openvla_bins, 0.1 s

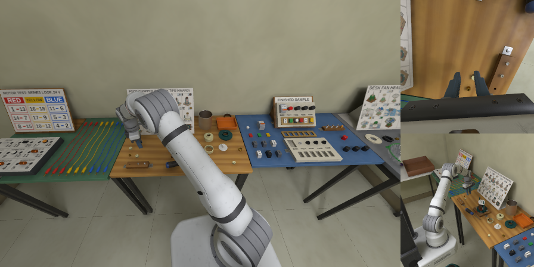R -347 61 829, 0 71 71, 34 67 -67, 27. Base. Camera 710, 0 -71 -71

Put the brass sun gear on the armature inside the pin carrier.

122 132 131 127 127 127 62 128 128 128
